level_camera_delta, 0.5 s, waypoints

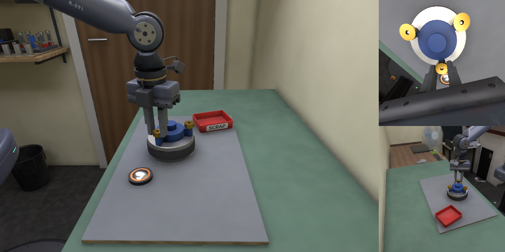R -84 271 503, 1 100 1, 91 -1 -41, 23. Camera 365, -1 46 89, 100 3 0

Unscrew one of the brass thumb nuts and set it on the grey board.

R500500500499379500488
